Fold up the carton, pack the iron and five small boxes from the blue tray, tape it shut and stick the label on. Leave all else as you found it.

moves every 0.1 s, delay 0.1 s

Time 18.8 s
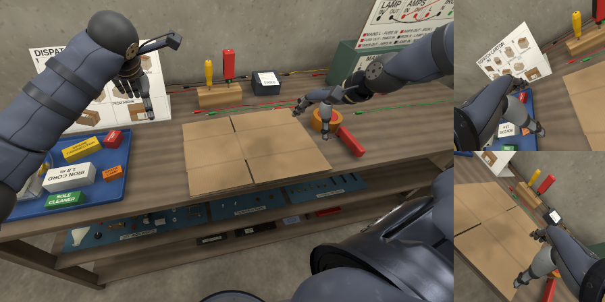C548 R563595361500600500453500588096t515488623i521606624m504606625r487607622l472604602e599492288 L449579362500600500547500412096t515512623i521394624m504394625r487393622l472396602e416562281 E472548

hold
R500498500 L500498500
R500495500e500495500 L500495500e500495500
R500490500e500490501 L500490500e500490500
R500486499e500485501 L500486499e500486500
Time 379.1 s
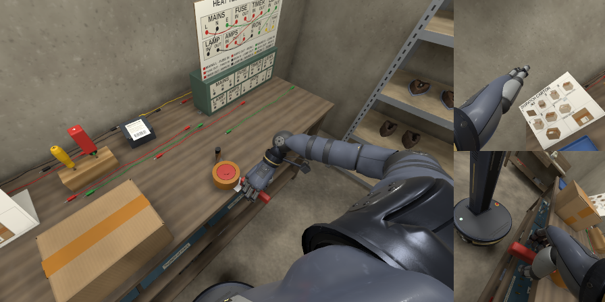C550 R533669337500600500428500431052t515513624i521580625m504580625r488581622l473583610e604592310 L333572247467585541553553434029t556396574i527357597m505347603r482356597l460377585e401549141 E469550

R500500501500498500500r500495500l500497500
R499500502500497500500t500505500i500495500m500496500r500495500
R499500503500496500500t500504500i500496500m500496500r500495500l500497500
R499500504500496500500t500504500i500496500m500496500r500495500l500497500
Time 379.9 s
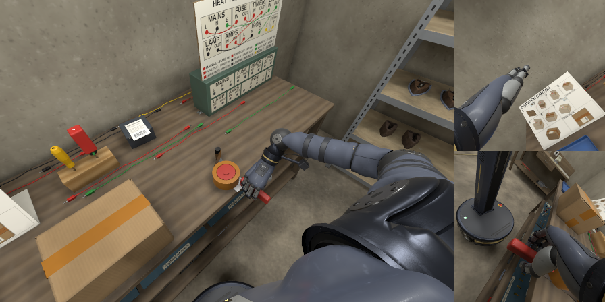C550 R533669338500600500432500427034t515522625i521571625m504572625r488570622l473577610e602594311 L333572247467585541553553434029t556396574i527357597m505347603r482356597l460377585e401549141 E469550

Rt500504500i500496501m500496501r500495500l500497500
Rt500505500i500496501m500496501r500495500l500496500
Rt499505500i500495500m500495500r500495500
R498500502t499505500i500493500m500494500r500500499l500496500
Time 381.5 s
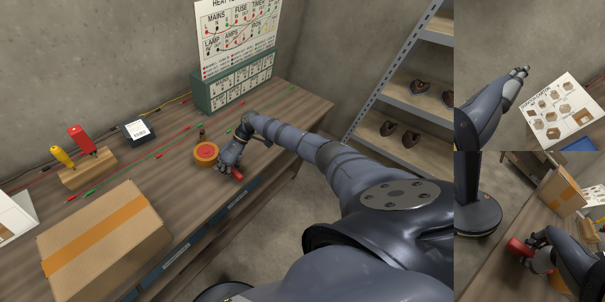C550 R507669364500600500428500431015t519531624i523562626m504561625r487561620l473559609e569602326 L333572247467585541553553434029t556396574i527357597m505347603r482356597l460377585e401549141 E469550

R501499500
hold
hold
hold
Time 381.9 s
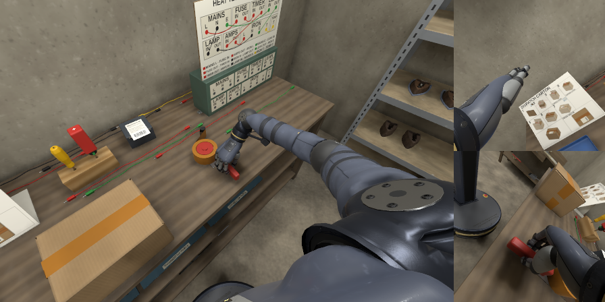C550 R506669364500600500428500431015t518532624i520562626m503561625r487561620l472558609e569602326 L333572247467585541553553434029t556396574i527357597m505347603r482356597l460377585e401549141 E469550

Rt500541479i499474489m501488495r501498500l502499500
hold
R501500500
hold
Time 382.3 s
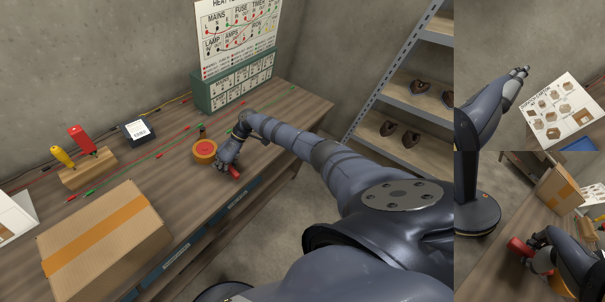C550 R506669364500600500428500431016t518531624i524562626m503561625r488561621l473559609e569602326 L333572247467585541553553434029t556396574i527357597m505347603r482356597l460377585e401549141 E469550

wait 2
Rt498523492i496486495m501494498l501499500
Rt500501500i500500501m500499500r500499500l499500500
Rt500499500i501502500m500501500r500502500l500502500
R500500500t500498500i502503500m500503500r500503500l500503500
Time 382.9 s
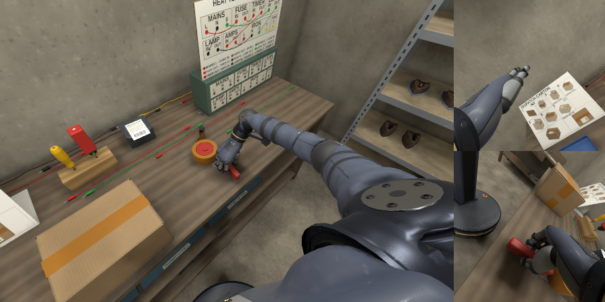C550 R506669365500600500428500431018t518529625i524563627m504562625r488561621l473559610e570602326 L333572247467585541553553434029t556396574i527357597m505347603r482356597l460377585e401549141 E469550

Rt500497499i501504499m500504499r500505500l501505500
Rt499493499i499507499m500508500r500508500l501508500
Rt498489499i498510499m500511500r500512500l500513500
Rt497492500i497508500r500509500l499512499
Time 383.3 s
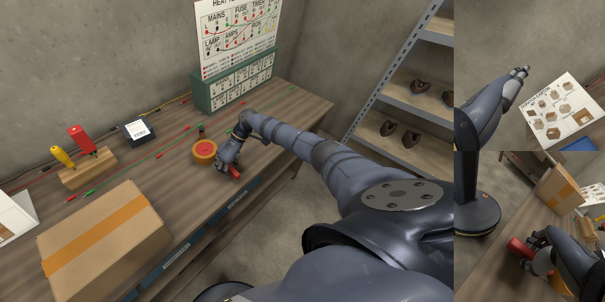C550 R506669364500600500428500431029t518524624i525569626m504568625r488568621l474567610e569602326 L333572247467585541553553434029t556396574i527357597m505347603r482356597l460377585e401549141 E469550

Rt498497500i497504500m500504500
hold
Rt499501500l500501500
hold
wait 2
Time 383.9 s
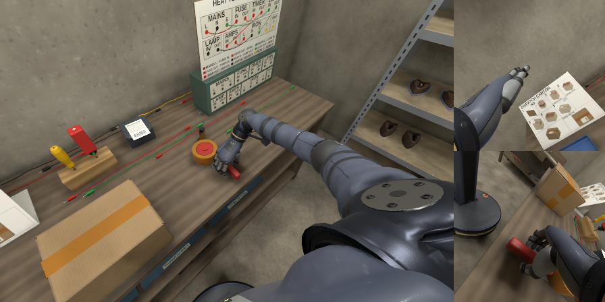C550 R506669364500600500428500431041t515519624i522574625m504574625r488575621l472577609e569602326 L333572247467585541553553434029t556396574i527357597m505347603r482356597l460377585e401549141 E469550

R500492500
R500478500
R500468500
R501466500
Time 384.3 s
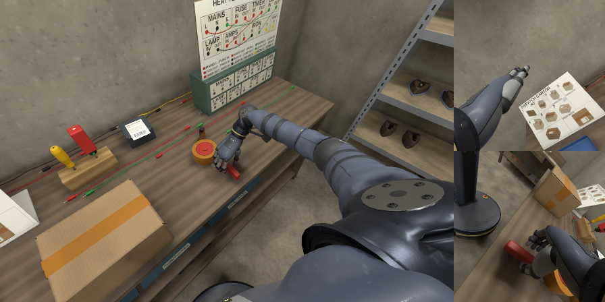C550 R506663364500600500428500431041t515519624i522574625m504574625r488575621l472577609e571600326 L333572247467585541553553434029t556396574i527357597m505347603r482356597l460377585e401549141 E469550

R501467500
R500467500
R499474500
R500488500
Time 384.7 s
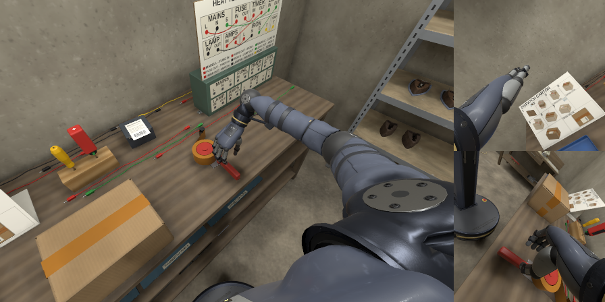C550 R506648365500600501428500431041t515519624i522574625m504574625r488575621l472577609e575596328 L333572247467585541553553434029t556396574i527357597m505347603r482356597l460377585e401549141 E469550

hold
hold
hold
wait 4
R500477500
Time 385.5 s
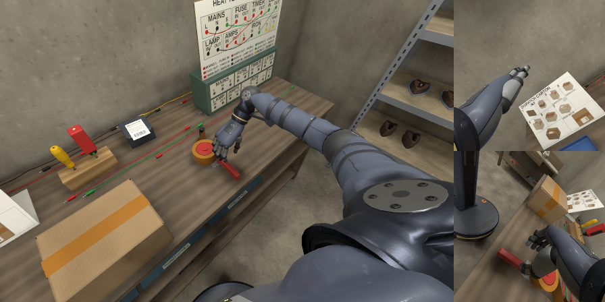C550 R507647364500600500428500431041t515519624i522574625m504574625r488575621l472577609e576595328 L333572247467585541553553434029t556396574i527357597m505347603r482356597l460377585e401549141 E469550

R500454500
R500445500e507479509
R500445499
R500446500
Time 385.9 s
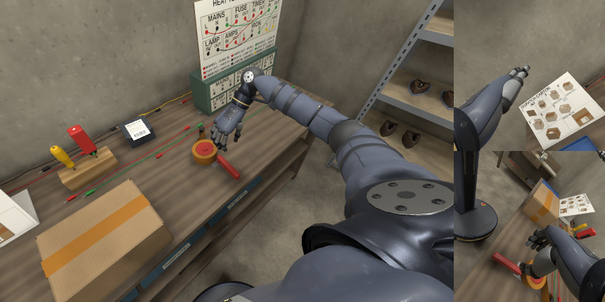C550 R506627364500600501428500431041t515519624i522574625m504574625r488575621l472577609e578589331 L333572247467585541553553434029t556396574i527357597m505347603r482356597l460377585e401549141 E469550

R500446500
R500446500
R500450500
R500470500
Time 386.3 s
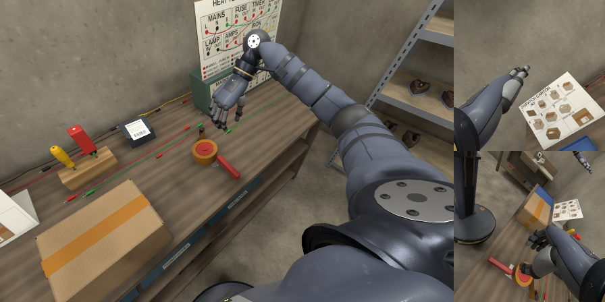C550 R506603364500600501428500431041t515519624i522574625m504574625r488575621l472577609e577581335 L333572247467585541553553434029t556396574i527357597m505347603r482356597l460377585e401549141 E469550

R500491500
hold
hold
hold
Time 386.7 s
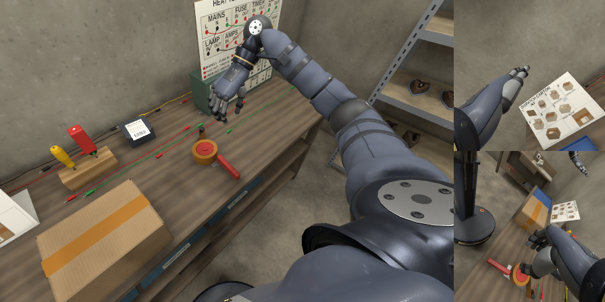C550 R506599364500600500428500431041t515519624i522574625m504574625r488575621l472577609e576579336 L333572247467585541553553434029t556396574i527357597m505347603r482356597l460377585e401549141 E469550

B500500501
B500500509
B500500525
L500500499 B500500542
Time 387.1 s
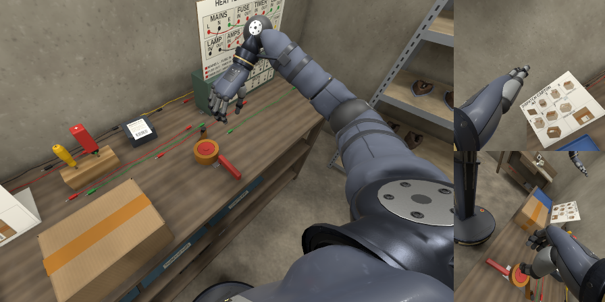C551 R506599364500600500428500431041t515519624i522574625m504574625r488575621l472577609e576579336 L333572247467585541553553434029t556396574i527357597m505347603r482356597l460377585e400549141 E469550

R498499499 L499500497 B500500555
B500500563
L499500498 B500500565
L500500499 B500500562
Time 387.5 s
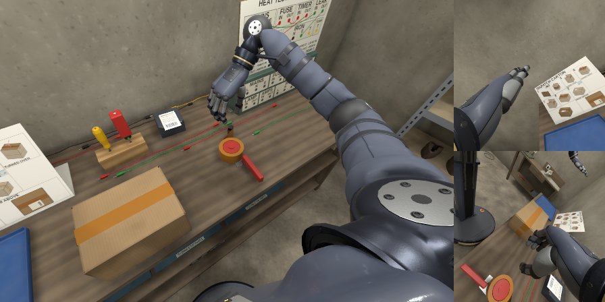C550 R506599364500600500428500431041t515519624i522574625m504574625r488575621l472577609e579579335 L333572246467585541553553434029t556396574i527357597m505347603r482356597l460377585e399549144 E469550

B500500555
B500500543
L501500501 B500500527
R501500500 L501500502
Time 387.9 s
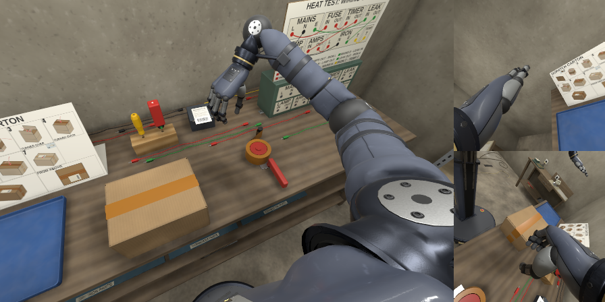C550 R506599364500600500428500431041t515519624i522574625m504574625r488575621l472577609e577579336 L333572246467585541553553434029t556396574i527357597m505347603r482356597l460377585e401549142 E469550

R502500501 L501499503
hold
hold
R500500499
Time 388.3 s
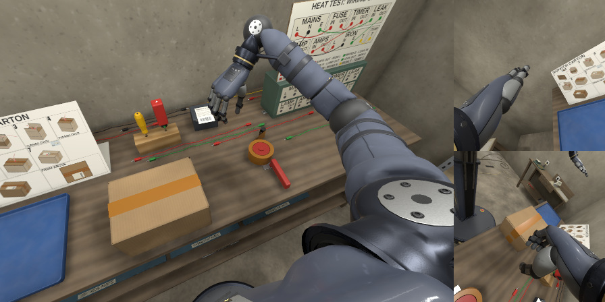C550 R506599364500600500428500431041t515519624i522574625m504574625r488575621l472577609e576579336 L333572247467585541553553434029t556396574i527357597m505347603r482356597l460377585e401549141 E469550

hold
hold
hold
hold
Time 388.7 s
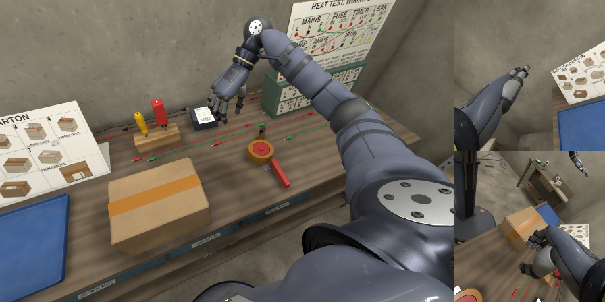C550 R507599364500600500428500431041t515519624i522574625m504574625r488575621l472577609e576579336 L333572247467585541553553434029t556396574i527357597m505347603r482356597l460377585e401549141 E469550

Rt500499500i500502500m500501500
Rt500492502i500510502m501506501r500493498l500498500
Rt500481502i501520502m501517502r501475484l503483496
Rt500474499i502526499m502526501r502466464l507465478
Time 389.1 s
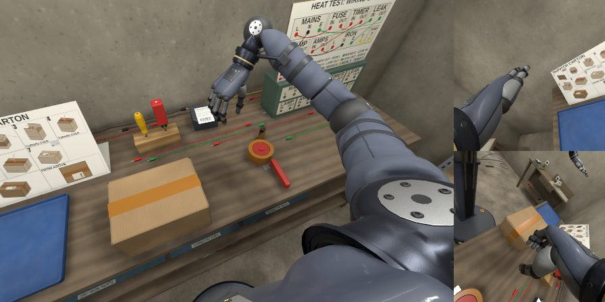C550 R507599364500600500428500431050t515514625i522581627m504578626r488571620l472575609e576579336 L333572247467585541553553434029t556396574i527357597m505347603r482356597l460377585e401549141 E469550

Rt500477497m502525499r502475455l506466460
Ri501511497r501490466l504482460
Rr501499481l500498475
Rl500500489
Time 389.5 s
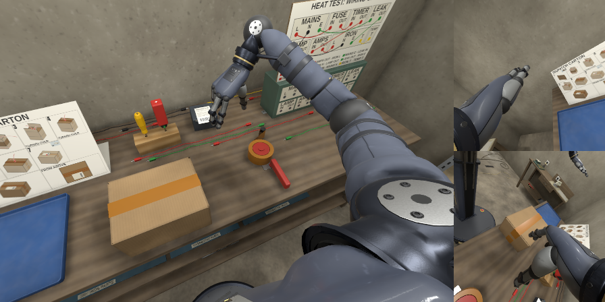C550 R506599364500600500428500431096t515489623i524604625m506605626r490540572l479539567e576579336 L333572247467585541553553434029t556396574i527357597m505347603r482356597l460377585e401549141 E469550

Rt501500500i500499500m500499500r500500495l500500496
R498505506501505503500t500509501i500490501m500491500r500500498l500499497
R495514514501514508500t500513501i500488501m500488500l500500498
R494520519501519511500t500515501i500487500m500488500
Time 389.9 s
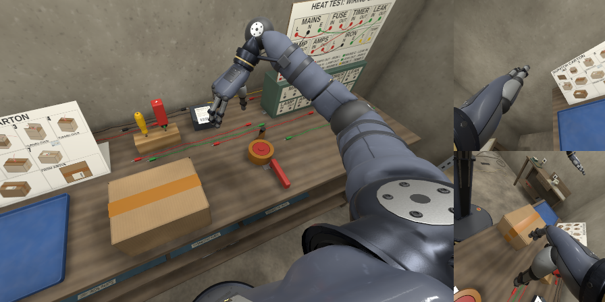C550 R506600366496600501424498435092t515493624i523599626m506601625r490540566l478539560e577579336 L333572247467585541553553434029t556396574i527357597m505347603r482356597l460377585e401549141 E469550

R494522521502521511500t500512500i500489500m500488500
R493522521503521511500t500513500i500489500m500488500
R492521520503521512500t500514500i500488500m500488500
R492521519502521512500t500513500i500488500m500488500
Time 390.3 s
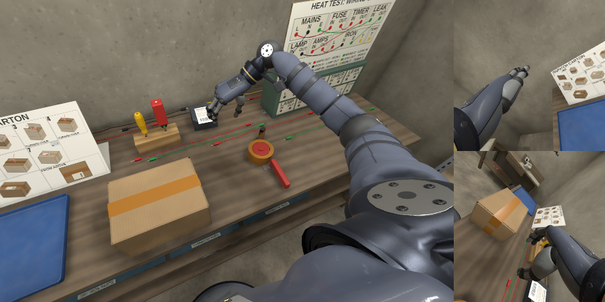C550 R502610375481598507409485462060t515510624i523584626m506585625r490540566l479539560e583585331 L333572247467585541553553434029t556396574i527357597m505347603r482356597l460377585e401549141 E469550

R493521519502520511500t500510500i500488500m500488500
R492521520503520511500t500509500i500489500m500488500
R492522520503521512500t500508500i500494500m500495500
R491522519503521512500t500503500i500496500m500495500
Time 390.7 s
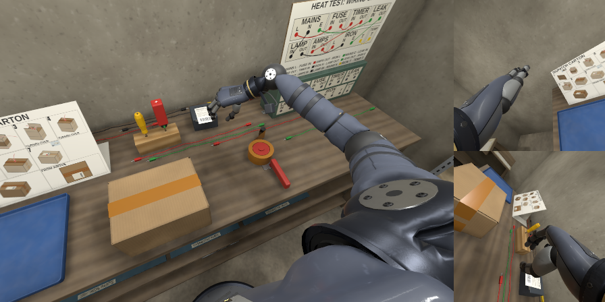C550 R498619385468593518405470491032t515523624i523569626m506570626r490540566l479539560e587592324 L333572247467585541553553434029t556396574i527357597m505347603r482356597l460377585e401549141 E469550

R491522519503521512500i500499500m500499500
R491522519502521512500t500505499i500496499m500495499r500500499
R491522519502521511500t500500499i500499500m500499500e494518488
R491522520503521511500t500506499i500497499m500497499l500500499e491518489
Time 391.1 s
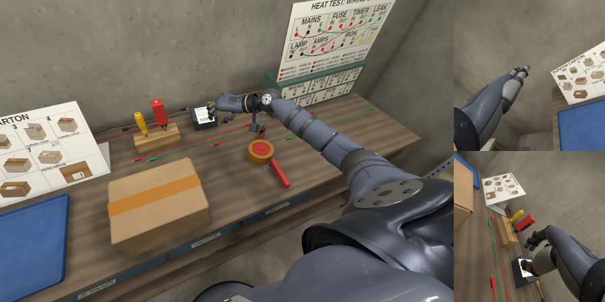C550 R494628394460586532414453519024t515527624i523566625m506567625r490540566l479539559e587601318 L333572247467585541553553434029t556396574i527357597m505347603r482356597l460377585e401549141 E469550

R491522520503521511500t500499500i500501500m500501500l501500500e485522488
R490522519502521511500r500500501
R489521519503521512500t500498501l500500501
R489522519503521512500
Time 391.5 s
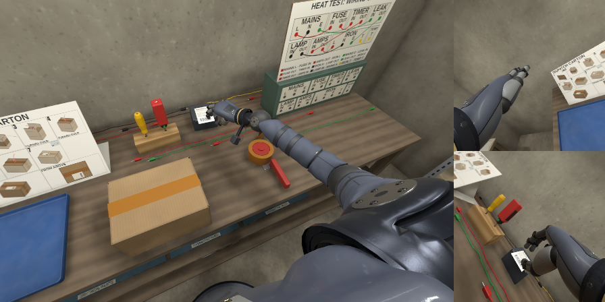C550 R490638403459578547432439542024t515527624i523566625m506567625r490540566l479539559e580610313 L333572247467585541553553434029t556396574i527357597m505347603r482356597l460377585e401549141 E469550

R490522519503521511500
R490523519502521511500
R490523519502521511500
R491518513502515508500
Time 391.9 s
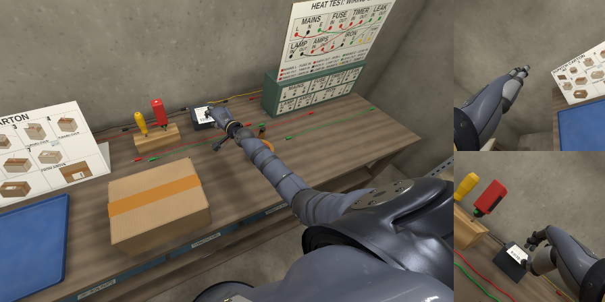C550 R486647413463569562460428557025t515527625i523566625m506567625r490540566l478539560e558624303 L333572247467585541553553434029t556396574i527357597m505347603r482356597l460377585e401549141 E469550

R495509504501507503500
R499501501
hold
hold
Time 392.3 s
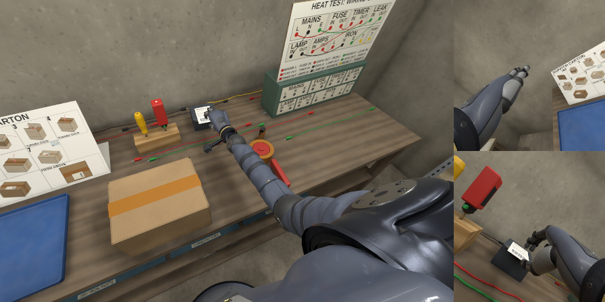C550 R484650415466567566469426559025t515527625i523566625m506567625r490540566l478539560e546626300 L333572247467585541553553434029t556396574i527357597m505347603r482356597l460377585e401549141 E469550

hold
hold
hold
hold
R497509505
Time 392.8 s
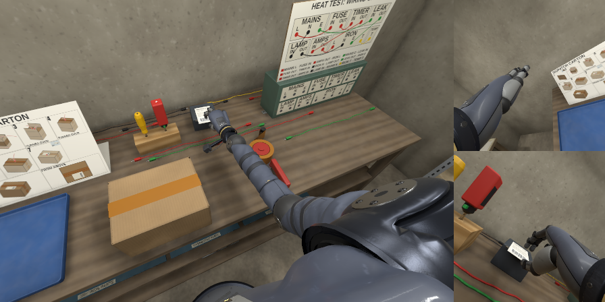C550 R484650415466567566469426559025t515527625i523566625m506567625r490540566l478539560e546626300 L333572247467585541553553434029t556396574i527357597m505347603r482356597l460377585e401549141 E469550

R493518511
R494518514
R494513514
R494506512
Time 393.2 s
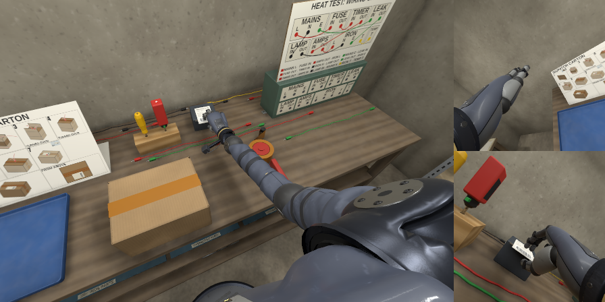C550 R482657420466567566470426559025t515527625i523566625m506567625r490540566l478539560e546620310 L333572247467585541553553434029t556396574i527357597m505347603r482356597l460377585e401549141 E469550

R495501511
R497500506
hold
R500500500
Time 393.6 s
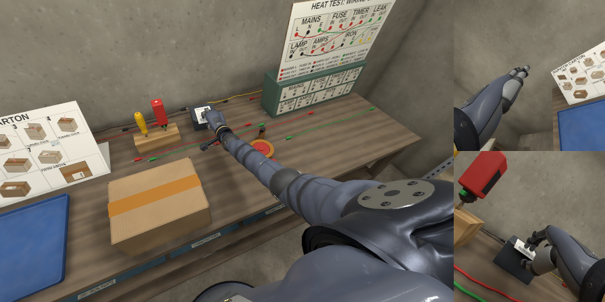C550 R480658424466567566470426559025t515527625i523566625m506567625r490540566l478539560e543616315 L333572247467585541553553434029t556396574i527357597m505347603r482356597l460377585e401549141 E469550

hold
Rt500505500i500497500m500496500
Rt500506500i500496500
Rm500495500
Rt500505500i500496500m500495500
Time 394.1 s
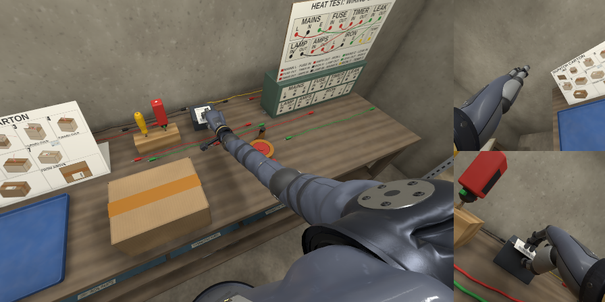C550 R480658424466567566469426559019t515530625i523564625m506564625r490540566l478539560e543616315 L333572247467585541553553434029t556396574i527357597m505347603r482356597l460377585e401549141 E469550

Rt500505500i500496500m500495500
Rt500505500i500496500m500495500
Rt500505500i500496500m500495500
Rt500505500i500496500m500495500
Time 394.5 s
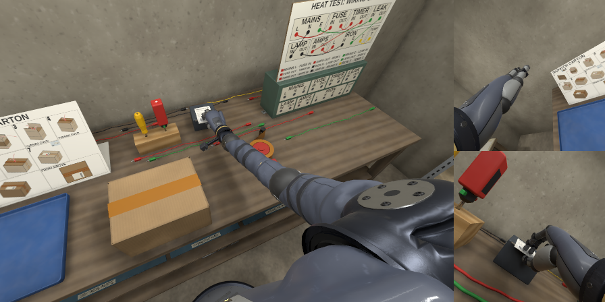C550 R480658424466567566469426559007t515536625i523559625m506558625r490540566l478539560e543616315 L333572247467585541553553434029t556396574i527357597m505347603r482356597l460377585e401549141 E469550

Rt500506499i500496500m500500499
Rt500502499i500495500m500500499
Rt501511497i499497499m500494498r500500499l500500499
Ri499497498r500500498
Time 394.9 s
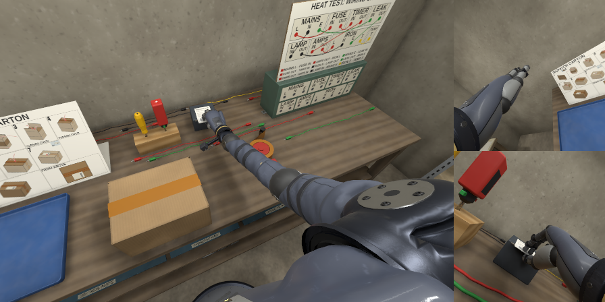C550 R480657424466567566470425559004t515538625i524556626m506558625r490540566l478539560e543616315 L333572247467585541553553434029t556396574i527357597m505347603r482356597l460377585e401549141 E469550

Rl501500498
Rt500509497m499494497r500501498
Ri499495498m499493496l500501498
Rt500508497i499494498m499492496r500501498
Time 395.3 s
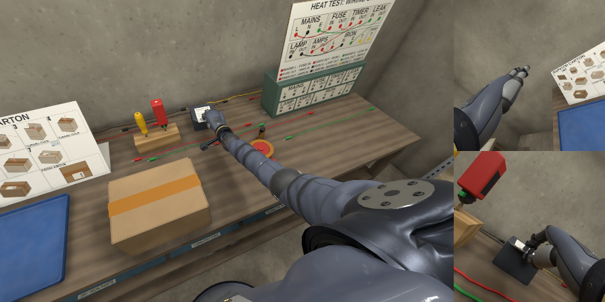C550 R480657424466566567470425559001t515541624i524557625m507557626r490540564l479539558e543616315 L333572247467585541553553434029t556396574i527357597m505347603r482356597l460377585e401549142 E469550

Rt501509497
Rt501511496m500492496l500500499
hold
Rt502512496i499493498m499490496r500500499
